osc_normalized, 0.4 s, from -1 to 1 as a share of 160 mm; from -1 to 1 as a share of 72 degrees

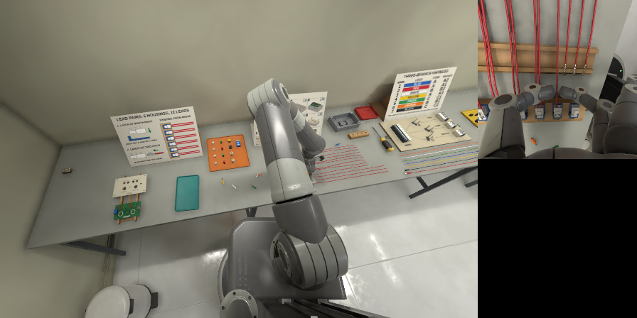R 490 -172 29, -8 -3 -100, -98 -19 8, 7, tips 0 -17 157, 30 124 158, 0 13 160, -30 124 157. Base. Camera 9 157 986, 53 0 -85, 1 -100 0

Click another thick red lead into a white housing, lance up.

[0.010, -0.234, 0.083, -0.001, 0.019, 0.001, 0.92, 0.000, 0.000, 0.006, 0.000, 0.000, 0.000, 0.000, 0.000, 0.000, 0.000, 0.000, 0.000, 0.000, 0.000, 0.000]
